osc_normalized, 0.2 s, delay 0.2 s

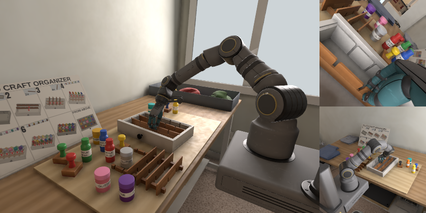R 510 -20 54, 1 0 -100, 14 99 0, 0, tips 12 34 104, 18 44 104, 3 46 105. Base. Camera 100 642 421, 48 -81 -32, -85 -52 4

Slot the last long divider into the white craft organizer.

[0.000, 0.000, 0.000, 0.000, 0.000, 0.000, 1.00, -0.015, -0.100, 0.042, 0.002, 0.011, 0.004, 0.002, 0.031, 0.015, 0.000, 0.000, 0.000]
